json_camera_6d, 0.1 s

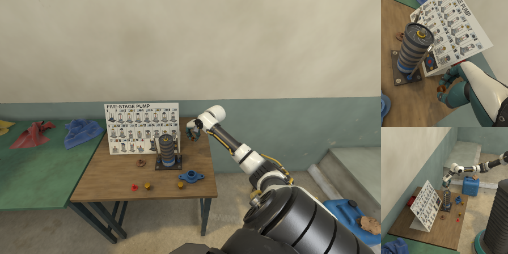R 15 58 844, 0 75 66, -75 -44 50, 13, tips 15 32 124, 24 61 125, 7 60 125, -10 41 57, -21 41 52. Base. Head -42 41. Camera 756, 0 -76 -65
{"arm": {"position": [0.015, 0.058, 0.844], "rotation": [-0.667, 0.491, -0.561, -0.745, -0.438, 0.503], "gripper": 0.013, "thumb": [0.015, 0.032, 0.124], "index": [0.024, 0.061, 0.125], "middle": [0.007, 0.060, 0.125], "ring": [-0.010, 0.041, 0.057], "little": [-0.021, 0.041, 0.052]}, "base": [0.000, 0.000, 0.000], "head": [-0.728, 0.709]}

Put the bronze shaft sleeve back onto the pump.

{"arm": {"position": [-0.020, 0.026, 0.813], "rotation": [-0.631, 0.509, -0.585, -0.776, -0.414, 0.477], "gripper": 0.000, "thumb": [0.016, 0.039, 0.122], "index": [0.023, 0.056, 0.124], "middle": [0.006, 0.057, 0.124], "ring": [-0.010, 0.041, 0.057], "little": [-0.021, 0.041, 0.052]}, "base": [0.000, 0.000, 0.000], "head": [-0.727, 0.709]}
